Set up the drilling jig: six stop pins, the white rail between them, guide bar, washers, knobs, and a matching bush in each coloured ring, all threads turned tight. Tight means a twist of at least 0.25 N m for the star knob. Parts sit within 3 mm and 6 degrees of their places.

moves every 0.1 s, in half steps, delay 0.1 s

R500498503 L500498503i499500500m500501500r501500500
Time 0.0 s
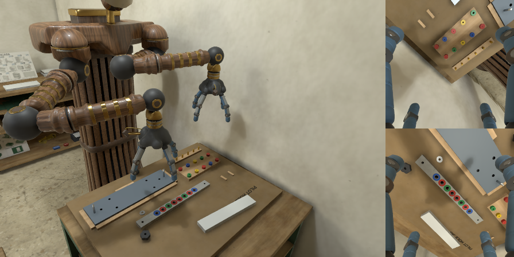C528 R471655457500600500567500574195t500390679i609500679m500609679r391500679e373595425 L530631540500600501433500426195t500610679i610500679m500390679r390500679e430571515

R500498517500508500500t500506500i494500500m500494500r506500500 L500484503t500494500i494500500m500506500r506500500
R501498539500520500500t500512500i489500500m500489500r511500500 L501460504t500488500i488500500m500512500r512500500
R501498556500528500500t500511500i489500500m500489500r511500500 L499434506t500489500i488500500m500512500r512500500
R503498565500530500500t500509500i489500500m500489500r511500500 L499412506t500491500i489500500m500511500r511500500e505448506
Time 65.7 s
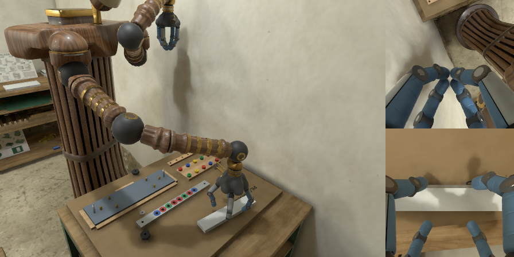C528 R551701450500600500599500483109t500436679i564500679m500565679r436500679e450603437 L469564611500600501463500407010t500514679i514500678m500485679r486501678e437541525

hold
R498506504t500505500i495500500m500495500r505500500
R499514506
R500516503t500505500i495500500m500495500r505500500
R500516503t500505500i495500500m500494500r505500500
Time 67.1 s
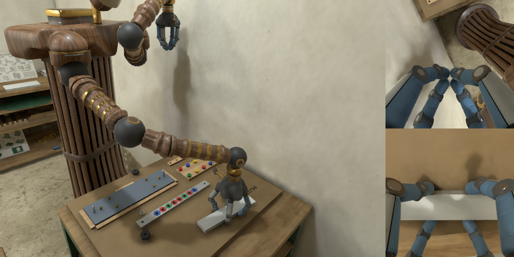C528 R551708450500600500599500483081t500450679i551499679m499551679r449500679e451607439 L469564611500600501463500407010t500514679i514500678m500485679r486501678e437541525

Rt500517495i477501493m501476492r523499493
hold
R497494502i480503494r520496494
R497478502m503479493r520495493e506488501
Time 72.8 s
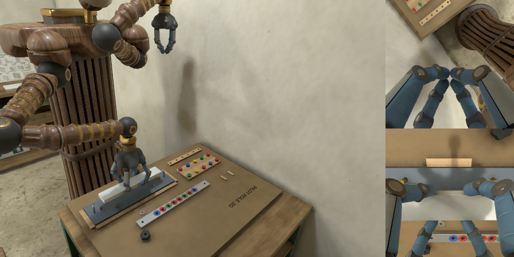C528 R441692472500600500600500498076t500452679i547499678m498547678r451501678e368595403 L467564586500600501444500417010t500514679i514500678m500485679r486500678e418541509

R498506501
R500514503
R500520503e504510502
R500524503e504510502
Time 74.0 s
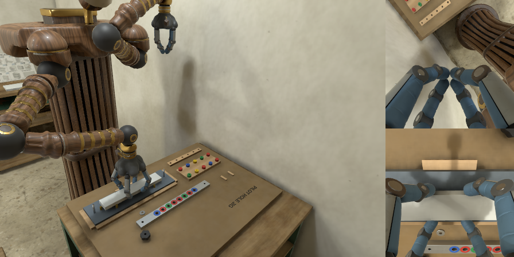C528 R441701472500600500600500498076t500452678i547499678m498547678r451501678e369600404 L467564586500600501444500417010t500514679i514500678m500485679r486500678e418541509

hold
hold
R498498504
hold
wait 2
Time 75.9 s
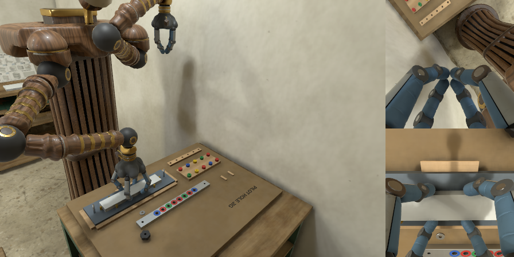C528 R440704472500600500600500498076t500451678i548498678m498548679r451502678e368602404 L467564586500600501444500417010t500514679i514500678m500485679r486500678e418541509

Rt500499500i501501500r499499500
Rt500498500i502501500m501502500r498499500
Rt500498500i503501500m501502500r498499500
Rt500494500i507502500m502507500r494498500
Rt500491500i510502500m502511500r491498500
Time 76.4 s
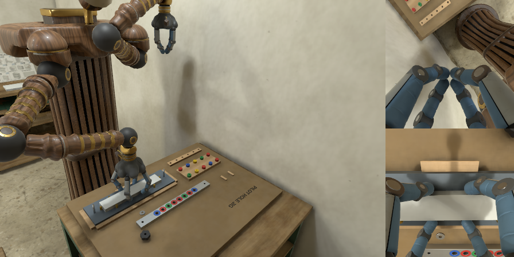C528 R440704472500600500600500498082t500448678i551498678m498551679r448502678e368602404 L467564586500600501444500417010t500514679i514500678m500485679r486500678e418541509

Rt500493500i507501500m502508500r493498500
Rt500497500m501504500r497499500
hold
hold
R500494503
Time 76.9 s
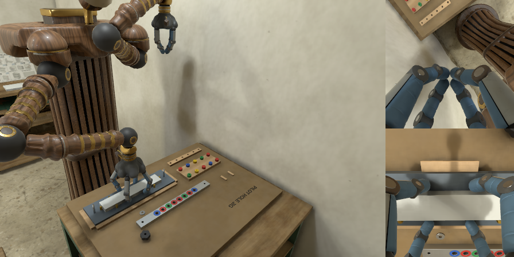C528 R440704472500600500600500498099t500441678i559499678m500559679r441500679e369602404 L467564586500600501444500417010t500514679i514500678m500485679r486500678e418541509

R500480503
R501468502
R516464501
R538466497e531478502
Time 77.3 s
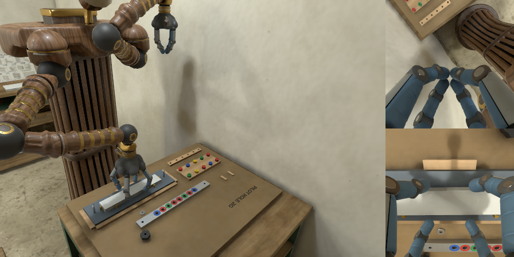C528 R442698472500600500600500498099t500441678i559499678m500559679r441500679e369599404 L467564586500600501444500417010t500514679i514500678m500485679r486500678e418541509

R566478492e552484507
R591490488e563498511
R601498486e569506516
R601502486e567506518
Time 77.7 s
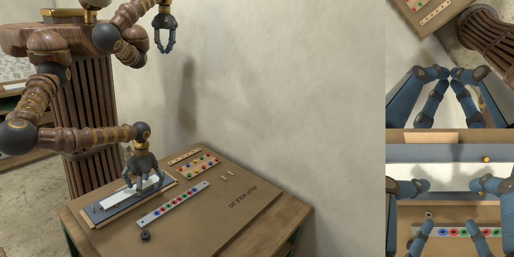C528 R460695469499600500600501498099t500441678i559499678m500559679r441500679e383597406 L467564586500600501444500417010t500514679i514500678m500485679r486500678e418541509

R599502487e567506520
R598500485e568508525
R597506486e567510528
R592514487e564514530
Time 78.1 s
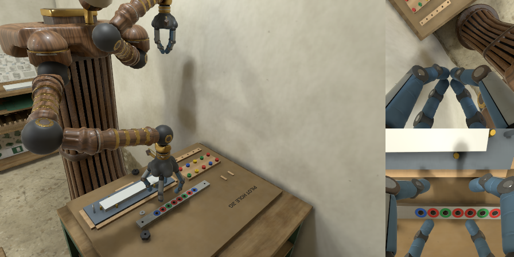C528 R483696465499600500600501498099t500441678i559499678m500559679r441500679e398598412 L467564586500600501444500417010t500514679i514500678m500485679r486500678e417541509

R566526492e545518524
R536532496
R514522499
hold
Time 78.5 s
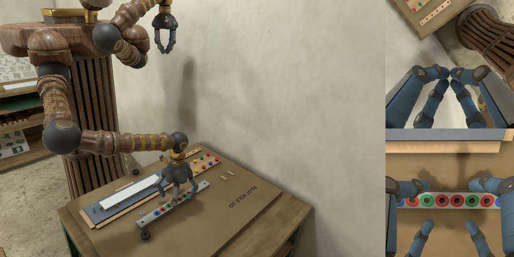C528 R493702464499600500600501498099t500441678i559499678m500559679r441500679e405601416 L467565586500600501444500417010t500514679i514500678m500485679r486500678e417541509

hold
hold
R498508501t500502500i498501500m500497500r502500500
R498516501t500504500i496501500m500495500r504500500
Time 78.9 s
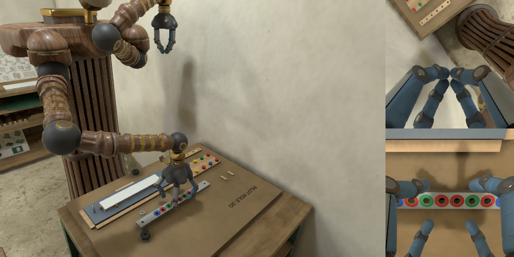C528 R493703463500600500600500498098t500441678i558500678m500559679r441500679e405602416 L467564586500600501444500417010t500514679i514500678m500485679r486500678e417541509

R498518501r504500500
R498516501t500504500i496500500m500495500r504500500
R500514503t500504500i496500500m500495500r504500500
R500514503t500504500m500495500r504500500
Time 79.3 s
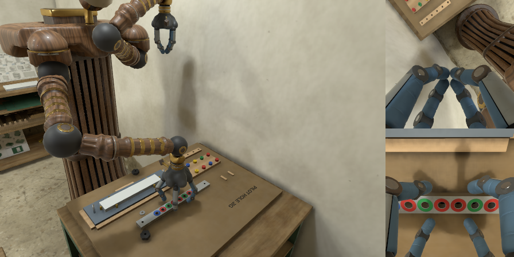C528 R493707463500600500600500498086t500447678i554500678m500553679r446500678e405605416 L467564586500600501444500417010t500514679i514500678m500485679r486500678e417541509

R500512503t500504500i496500501m500495500r504500500
R500508503t500504500i496500501m500495500r504500500
Rt500504500m500495500r504500500
Rt500504500i495500500m500495500r504500500
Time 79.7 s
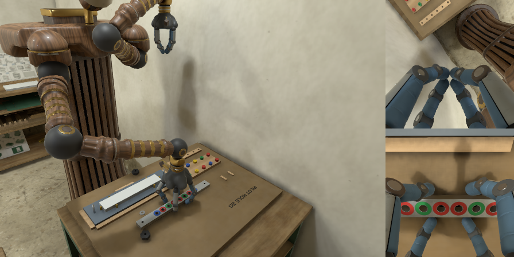C528 R493709463500600500600500498077t500451678i550500679m500548679r450500678e405606417 L467564586500600501444500417010t500514679i514500678m500485679r486500678e417541509

Rt500504500i495500500m500495500r504500500
Rt500504500i495500500m500495500r504500500
Rt500504500i495500500m500495500r504500500
Rt500504501i495500500m500495500r504500501
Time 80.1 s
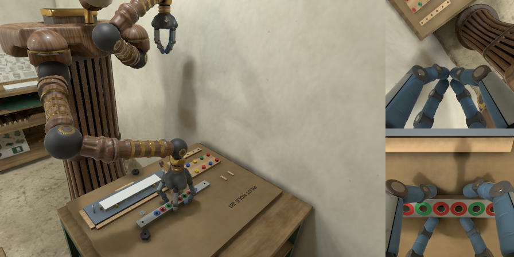C528 R493709463500600500600500498066t500456678i544500679m500542679r455500678e405606417 L467564586500600501444500417010t500514679i514500678m500485679r486500678e417541509

Rt500504501i495500500m501500500r504500501
Rt500504500i495500500r505500500
Rt500501500i498500500r506500500
Rt500502499i498500499m500497499r502500499
Rt500506498i492500497m500490497r508500497
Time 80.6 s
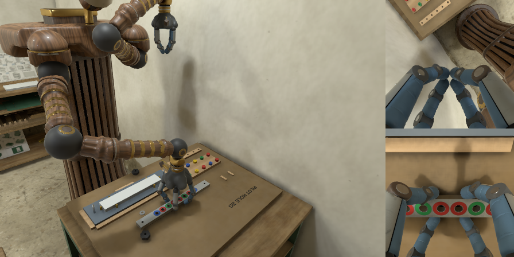C528 R493709463500600500600500498062t500460679i540500679m500542679r460500680e405606417 L467564586500600501444500417010t500514679i514500678m500485679r486500678e417541509

Rt500511496i485500494m500483494r514499494
Rt500513495i482501493m501481493r518499493
R500494503m502484493
R500480503i486504494m504485494r515497494
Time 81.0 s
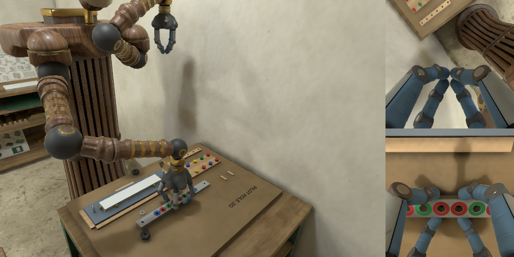C528 R493709463500600500600500498054t500463678i535498678m497537678r463503678e405606417 L467564586500600501444500417010t500514679i514500678m500485679r486500678e417541509

R495464504r514495494e498478494
R478448507i486505494m505486494r514494494e488468487
R458438511r514493494e469468478
R433446514e454476474
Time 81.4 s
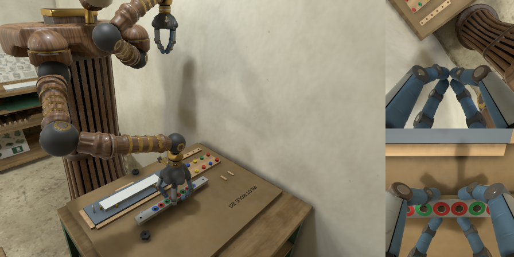C528 R488700464500600500600500498054t500463678i535498678m497537678r463503678e401601413 L467565586500600501444500417010t500514679i514500678m500485679r486500678e417541509

R415460515i486506494m506486494r514492494e443480472
R407472518e438482473
R405476520e438484476
R405478520i486507494r514491494e437486479
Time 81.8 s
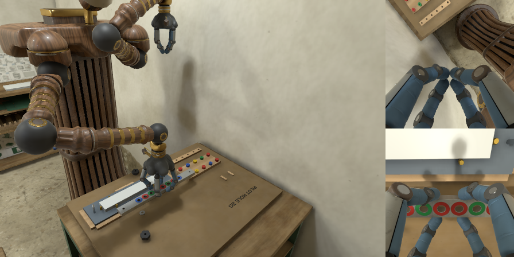C528 R468693467501600500600499498054t500463678i535498678m497536678r463502678e387596407 L467564586500600501444500417010t500514679i514500678m500485679r486500678e417541509

R407478518e437486482
R407478518e439484485
R411480518t500511495i486508494m508486494r515490494e441484486
R427482516e451490491
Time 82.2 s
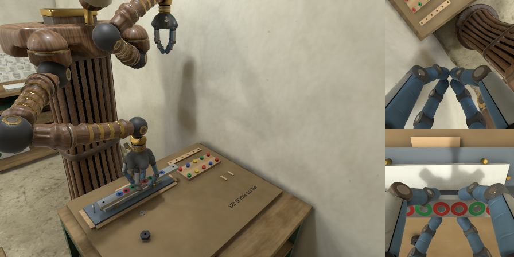C528 R447689471501600500600499498054t500463678i535498678m497536678r463502678e373593404 L467564586500600501444500417010t500514679i514500678m500485679r486500678e418541509

R449486512e466492495
R474492509i486509494r515489493
hold
hold
